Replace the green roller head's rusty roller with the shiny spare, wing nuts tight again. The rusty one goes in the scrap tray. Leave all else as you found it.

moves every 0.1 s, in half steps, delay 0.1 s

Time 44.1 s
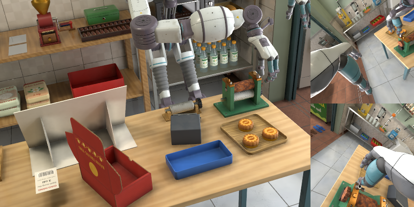C531 R604694621500600500530500405034t518532652i530587654m506587655e480644640 L655664690500600500468500595119t521514652i530370654m506370654e678651818

R459500542t504497501e467506497
R445502519t501496501e450504495
R443500486t499495501e446498495
R457500461
R484500444t497497500
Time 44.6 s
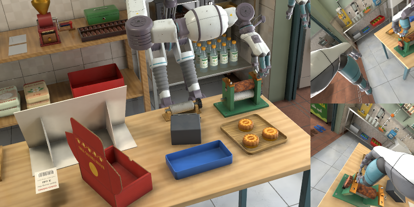C531 R594694626501600500529500404037t524529653i530587654m506587655e469645639 L655664690500600500468500595119t521514652i530370654m506370654e678651818

R512502444t497500500
R540500460t497502500
R554500483e551494501
R555500513t500505500e552494504
R543498537t502505500
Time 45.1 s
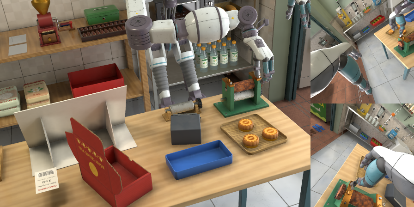C531 R600694617500600501530501404040t518526653i530587654m506587655e477644640 L655664690500600500468500595119t521514652i530370654m506370654e678651818

R517498554t504504500
R491500559t505501500
R461502543t504497500
R445500519t502496500e450500495
R442500488t500495500e447494494
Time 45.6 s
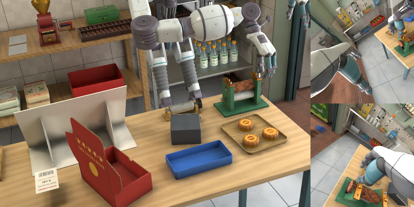C531 R600694628500600500529500404033t524533653i530587654m506587655e474646640 L655664690500600500468500595119t521514652i530370654m506370654e678651819

R457500463e455492495
R483502446t497497500e479494498
R510500442t496499500e506492500
R539500457t496501500e534494501
R553500480t498504500e551498501
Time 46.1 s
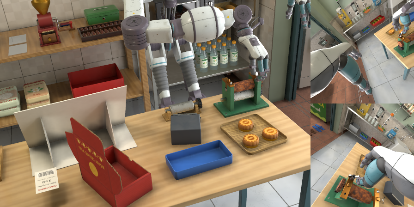C531 R594694618500600500529500404041t521525653i530587654m506587655e471644639 L655664690500600500468500595119t521514652i530370654m506370654e678651818

R555500513t500505500e554502504
R543498537t502505500e543502504
R520498553t504504500e522504504
R493502560t506501500e497508501
R466500542t505497501e470506499
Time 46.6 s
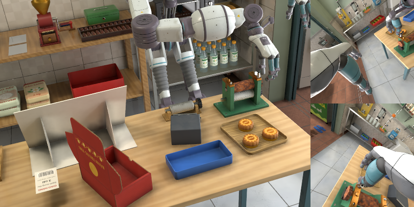C531 R604694624500600500530500404033t520534653i530587654m506587655e479644640 L655664690500600500468500595119t521514652i530370654m506370654e678651818

R451500521t502496501e456504497
R460500503t500495501e465500497
Rt498496500
Rt497497500
Rt496498500
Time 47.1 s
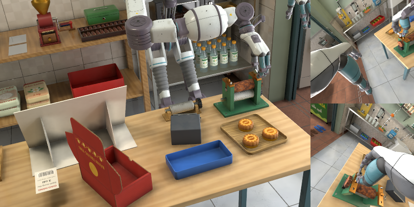C531 R596694628501600500529500404037t525529654i530587654m506587655e473645639 L654664690500600500468500595119t521514652i530370654m506370654e678651818

R500500500t496499500
R491498496500512500500
R477498487500530500500t497500500
R478500491500550500500t498501500i500497500m500496500
R488500508499560502500t499504499i500499500m500499500e555514509
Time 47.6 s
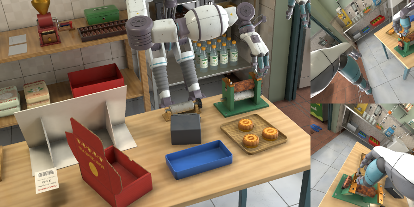C531 R594694626501600500516500401040t522527654i530587654m506587655e475647640 L655664690500600500468500595119t521514652i530370654m506370654e678651818

R513502522499562502500t500508498i500497499m500498499e578500510
R530506521499556502500t501512498i500495499m500497499e591474509
R533506513499540502500m500497499e576460504
R519502506499516502500t500498501i500500501m500498500e539458499
R506500500499500502500t499498501i500499501m500497500e510472496
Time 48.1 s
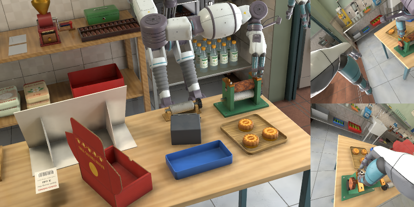C531 R598695630501600500472500404022t522539652i530581653m506582654e491642641 L655664690500600500468500595119t521514652i530370654m506370654e678650818

R498498499t499500501i500498501m500497501
Ri500496500m500496500
Rt500504500i500495500m500496500
Rt500504500i500495500m500495500
Ri500495500
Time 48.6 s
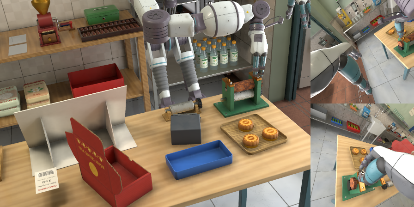C531 R598694630500600500474500404018t521539653i530577655m506577654e491640641 L655664690500600500468500595119t521514652i530370654m506370654e678651818

Rt500503500i500495500m500496500
Rt500503500i500495500m500495500
Rt500504500i500499500m499500500
Rm500501500
Rt500504500
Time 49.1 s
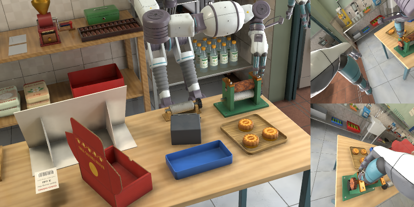C531 R598694630500600500474500403009t521544653i530573655m506574655e491640641 L655664690500600500468500595119t521514652i530370654m506370654e678651818

Rt500501500i500495499m500498500
Rt501505498i500492498m500495499
R500500500500492500500t501509497i500489497m500494498
R499500502500456500500
R500500504500418500500t501510497e419474482
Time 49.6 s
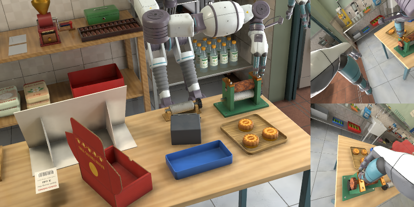C531 R598695630500600500484500401005t521546653i530569655m506572654e488639640 L655664690500600500468500595119t521514652i530370654m506370654e678651818

R498498506501394498500m500496498
R497498503501390498500e391474487
R497498503501400498500
R499494502501416498500
R499490502503442497500e447488498
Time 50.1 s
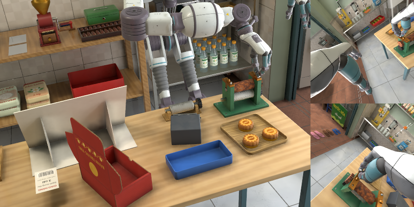C531 R597694631499600499564500423004t521546653i530569655m505572654e466634637 L655664690500600500468500595119t521514652i530370654m506370654e678651819

R496482499503466497500
R480476492501488496500
R458474485501504498500t501508498i499495498
R424480474503516499500t501506498i499496498m501497499e431488505
R401488467503522499500e413490508
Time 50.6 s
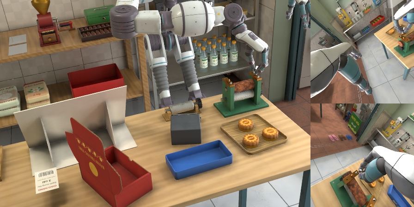C531 R590689628500600499571500430005t521545653i529569654m506572654e454630637 L655664690500600500468500595119t521514652i530370654m506370654e678651819

R385496460500526500500t501507498e400494514
R380500461500528500500t501509498i500495499m500496499e400498518
R381504459500528500500t502510497i500494498m500495498e402496523
R383516459501530503500e408502526
R390536462501532503500i500493498e422514527
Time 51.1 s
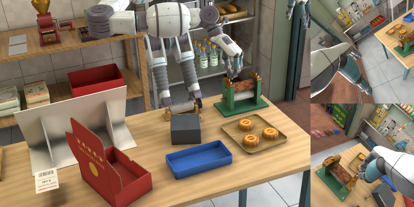C531 R560690618501600500553499415004t521546653i530569654m506572655e429630642 L655664690500600500468500595119t521514652i530370654m506370654e678651818

R403558468501534503500t501510497e438524525
R430588476499534502500e465540518
R458604485499532502500e494552510
R481612493499528502500e513558505
R496602499500522500500e523556503
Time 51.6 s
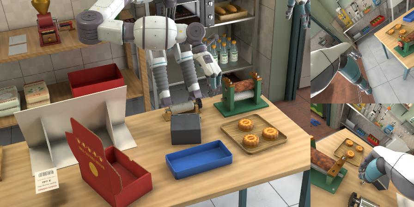C531 R544711613500600500527500404004t521545653i530569655m506572655e421640647 L655664690500600500468500595119t521514652i530370654m506370654e678651819

R502590501500518500500e525550502
R503578503499514502500e523544501
R502562501497510501500e519534501
R502550501498506499500t501507498i500496498m500496498e514526503
R500538500
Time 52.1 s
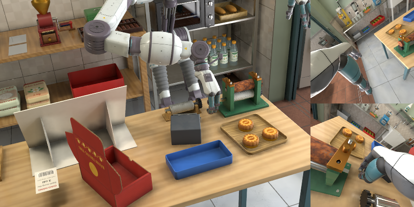C531 R544729613500600500516500401004t521545653i530569655m506572655e426650647 L655664690500600500468500595119t521514652i530370654m506370654e678651818

R500524500
R499516502
R500504500
Rt501508498
Rt501509497i499495498
Rt501511497i499494498
Rt501505498i500497499m500498499
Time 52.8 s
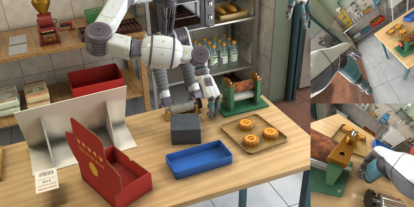C531 R544732613501600500516499401006t521544653i530570654m505572655e426652648 L655664690500600500468500595119t521514652i530370654m506370654e678651818

R500502500t500499500i501500500m500500501
R500500500i501501500m500501500
Rt500499500i500501500
Rt500499500i500501500m500501499
Rt500499500i500502500m500501500
R498498499t500495500i500505500m500505500
R498494499t500492500i500510500m500509500
R500478500500498500500t500491500i500510500m500509500
R502456501500494500500
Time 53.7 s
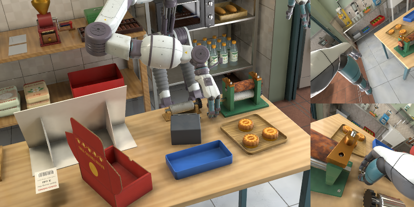C531 R544731613501600500517500401024t521536653i530579654m505581654e426651648 L655664690500600500468500595119t521514652i530370654m506370654e678651818

R501426498500482500500t500499500i499502500m500500501e481454494
R500400500500466500500t500498500i499503500m500502500e465434497
R502380501500450500500t500497500i500504500m500503500e454420501
R506374502502438501500e450418506
R524382510502430501500t500497500m500502500e464424503
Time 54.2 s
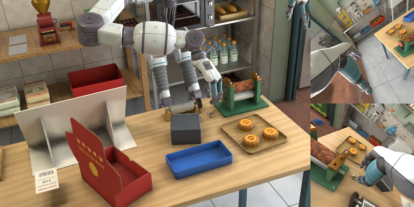C531 R545706613500600499547499412033t521532653i530585654m505585654e417635648 L655664690500600500468500595119t521514652i530370654m506370654e678651818

R549400522503424499500i500501500e493436495
R576426535503422499500t500498500m500501500e526452484
R599448544501422498500e555466475
R613472552501424498500
R620488557503426499500
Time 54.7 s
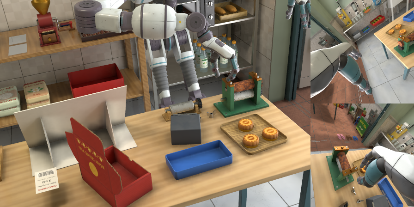C531 R563689622500600499591500459037t521529653i530586654m505587654e426624643 L655664690500600500468500595119t521514652i530370654m506370654e678650818

R618496554503430499500
R615502552503434499500e612512474
R605508551501440498500e607520480
R594516546501444498500e602528487
R566530533501454498500i500501500
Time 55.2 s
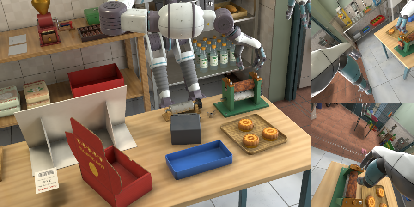C531 R590690635500600499599500514037t521529653i530586654m505587654e452628637 L655664690500600500468500595119t521514652i530370654m506370654e678650818

R533548515501468498500t501504500i500498500m500498500
R507552503501482498500t501500500i500499500
R496546499t500503500i500496500m500495500
R498528499t500503500i500496500m500495500
R500514500m500495500
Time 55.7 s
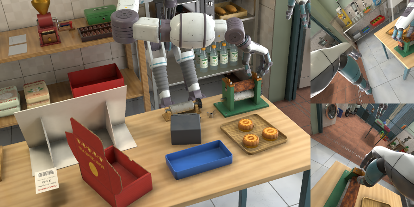C531 R594700637500600500596499529030t521532653i530583654m505582654e458637638 L655664690500600500468500595119t521514652i530370654m506370654e678651818

R502504501t500503500i500496500m500495500
Rt500503500i500496500m500495500
Ri500496500m500495500
Rt500503500i500496500m500495500
Rt500503500i500496500m500500499
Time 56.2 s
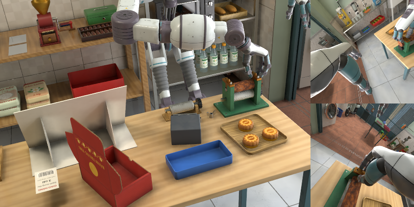C531 R595701637501600500596499529020t522536653i530577654m505576655e459637638 L655664690500600500468500595119t521514652i530370654m506370654e678651818

Rt500498500i500496500m500501499
Rt500503500i500499500m501497499
Rt501510498i500495498m501494499
Rt501517496i500491497m501492498
Rt501517495i499490496
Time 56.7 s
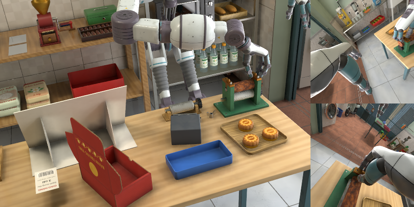C531 R595701637501600500596499529017t522538653i530575654m506575655e459637638 L655664690500600500468500595119t521514652i530370654m506370654e678651818

R500496500t501517495i499490497m500492497
R500490500
R500480500t502517495m500491497e501482498
R500474500
R500464500
R496460500
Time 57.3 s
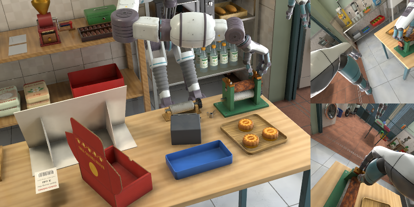C531 R595697637501600500596499529017t522538653i529575654m506575655e459634638 L655664690500600500468500595119t521514652i530370654m506370654e678651819

R484454498500506500500
R464454494500512500500
R427462488500522500500e421466505
R395474484500528500500e389468514
R374488480500532500500e370476523
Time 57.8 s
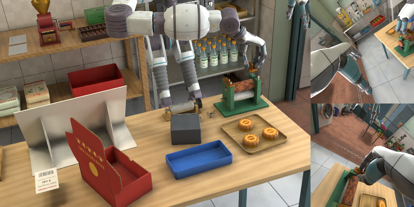C531 R585687635500600499598500519017t522538653i529575654m506574655e444627639 L655665690499600500468500595119t521514652i530370654m506370654e678651818

R370492480502532501500e368482533
R371498478502532501500e371486541
R371496478502532501500e370486549
R371500478501532503500e377490554
R370500480499532502500t500517495e383492561
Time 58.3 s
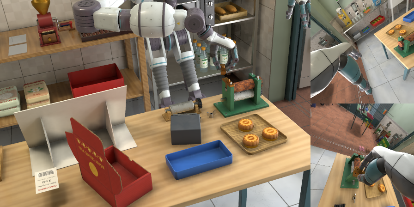C531 R552686630501600500600499491017t523538653i529575654m506574655e411624650 L655664690499600500468500595119t521514652i530370654m506370654e678651818

R371498478499532502500e387490567
R370500480502532501500e393494573
R370498480502532501500e397496579
R370498480499532502500e404492582
R371500478499532502500e410490585
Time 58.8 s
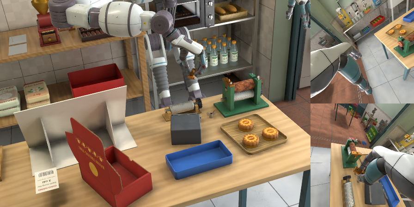C531 R520686625501600500593499463017t522538653i529575654m506574655e383622669 L655664690500600499468500595119t521514652i530370654m506370654e678651819

R373502479501532503500
R373506479502534501500
R372516481502536501500
R374530480499538502500
R383546481499540502500
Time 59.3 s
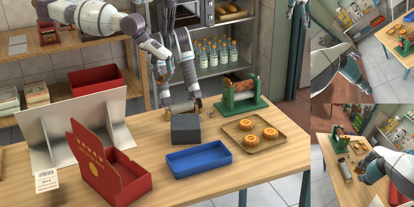C531 R488688620501600500578500437017t522538653i529575654m506574655e365622691 L655664690499600500468500595119t521514652i530370654m506370654e678651818

R406572486499540502500t499517495
R433594490499540502500
R467608496499534502500
R490608498499528502500e513518479
R502598501499522502500e519516469
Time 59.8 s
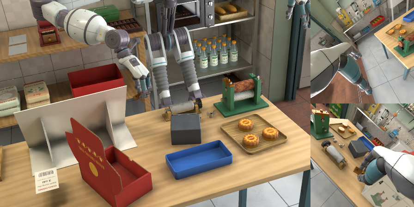C531 R469709617501600500554500416017t522538653i529575654m506574655e361625697 L655664690500600500468500595119t521514652i530370654m506370654e678651818

R504584500499518502500
R504568501500512500500
R504554501498508499500
R500538500
R502528501
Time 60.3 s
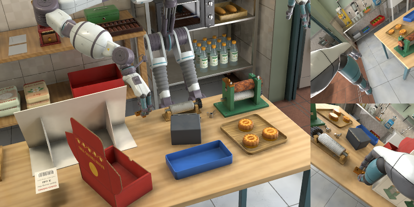C531 R470727617500600500542500409017t522538653i529575654m506574655e364629692 L655664690500600500468500595119t521514652i530370654m506370654e678651818

R502514501
hold
hold
hold
Rt499508498i500495499m500496499
R500502500t500501500i500500501m500499500
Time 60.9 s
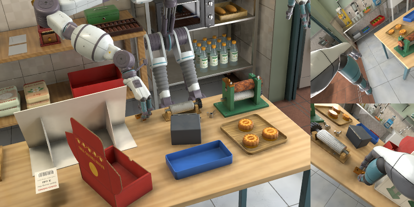C531 R470729617500600499542499409017t522538653i529575654m506574655e365630692 L655664690500600500468500595119t521514652i530370654m506370654e678651818

Rt500499500i500501500m500501500
hold
Rt500500499i500501499m500501499
Rt500499500i500502500m500502500
R502496501t500496500i500506500m500506500
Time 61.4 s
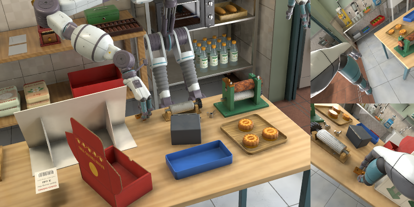C531 R470730617500600500542500409021t522535653i529576654m506576655e365630692 L655664690500600500468500595119t521514652i530370654m506370654e678651818

R502488501t500492500i500509500m500511500
R500468500500498500500i500508500
R500446500500494500500t500497500
R500416500500484500500t500501500
R500398500500476500500
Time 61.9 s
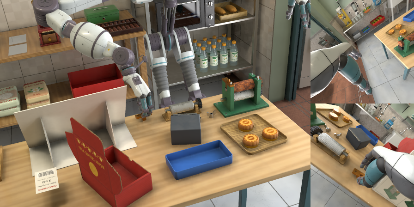C531 R470722617500600500545499411038t522528653i529586655m506587655e363627695 L655664690500600500468500595119t521514652i530370654m506370654e678651818

R507384499500466500500
R521384502502460501500
R554398504502454501500
R585420508503450499500e528488451
R610448510503450499500e548494424
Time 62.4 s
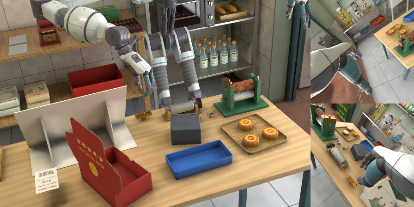C531 R476696618500600499571500430037t522529653i529586655m506587655e363622694 L655664690500600500468500595119t521514652i530370654m506370654e678651818

R621466510501452498500e558494414
R626484514502456501500
R626488514500458500500
R626494514501460498500
R626500514501460498500e589506413
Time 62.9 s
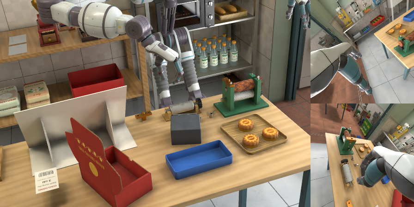C531 R506689621500600500593500463037t522529653i529586655m506587655e380623672 L655664690500600500468500595119t521514652i530370654m506370654e678650818

R626500514501460498500e596506416
R626500514500460500500e604504419
R626502514500462500500e608510425
R624502513500462500500e612512431
R620504513501462498500e611516439
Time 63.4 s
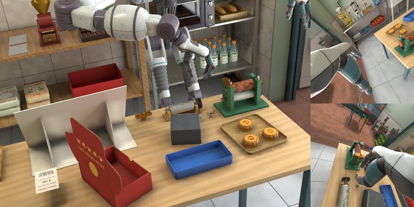C531 R538689624499600500600501497037t522529653i529586655m506587655e407624652 L655664690500600500468500595119t521514652i530370654m506370654e678650818

R611506514501464498500e609516449
R596514513499468497500e598520460
R579520508498472499500t500502500i500498500m500498500
R545542505500480500500t500503500
R517548500501488498500t500501500i500499500
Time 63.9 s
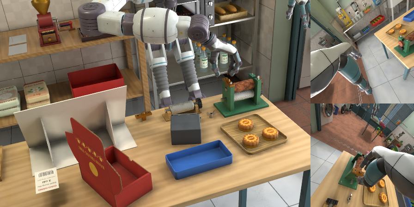C531 R562693627499600500597501526035t522530653i529586655m506586655e430630642 L655664690500600500468500595119t521514652i530370654m506370654e678650818

R498548499501494498500t500503500i500497500m500496500
R496536500t499504500i501495500m500495500
R497518501498500499500m500495500
Rt500504500i500495500m500495500
R502500501t500504500i500495500m500499500
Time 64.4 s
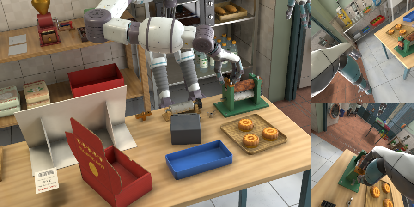C531 R563701627500600500596500529025t521535653i530580655m506580655e430634643 L655664690500600500468500595119t521514652i530370654m506370654e678651818

Rt500504500i500495500
Rt500504500i500500499
Rt500503499i500497499m500498499
Rt501508498i499493498m500495499
Rt501514496i499487497m501493498
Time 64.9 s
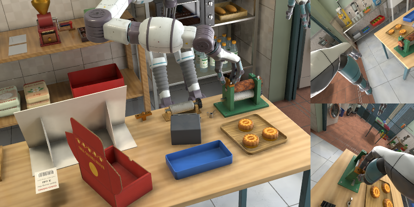C531 R563701627500600500596500529019t522539653i530578655m505579654e430634643 L655664690500600500468500595119t521514652i530370654m506370654e678651818

Rt501515495i500487496
Rt501516495i500487496m500494498
hold
Rm500494498
hold
R498494499
R498488499e501486498
R498480499
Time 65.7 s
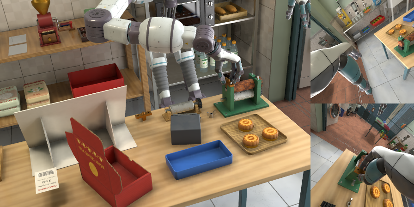C531 R563701628500600500596500529017t522540653i530576655m506577655e430634643 L655664690500600500468500595119t521514652i530370654m506370654e678651818

R498472499
R500466500
R496462499
R480462492500508500500
R454468481500516500500
